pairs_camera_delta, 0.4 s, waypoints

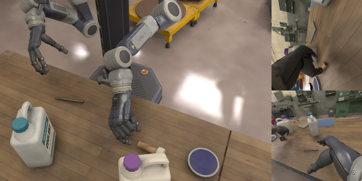R -296 -112 887, 65 70 30, -42 66 -62, 96, tips 15 -12 123, 21 106 124, 4 106 125, -13 107 122, -28 104 102. L -9 137 745, 54 75 38, 49 -65 58, 24, tips 15 -20 125, 15 -74 125, 6 -44 74, -10 -40 66, -22 -39 60. Camera 705, -1 -66 -75

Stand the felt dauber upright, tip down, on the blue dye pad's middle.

R: position x=+0 y=+0 z=+0 | L: position x=+6 y=+8 z=+4 rotation rx=+0.0 ry=-0.1 rz=+0.1 grip=-1 thumb thumb_x=+0 thumb_y=+0 thumb_z=+0 index index_x=+0 index_y=+0 index_z=+0 middle middle_x=+0 middle_y=+0 middle_z=+0 ring ring_x=+0 ring_y=+0 ring_z=+0 little little_x=+0 little_y=+0 little_z=+0
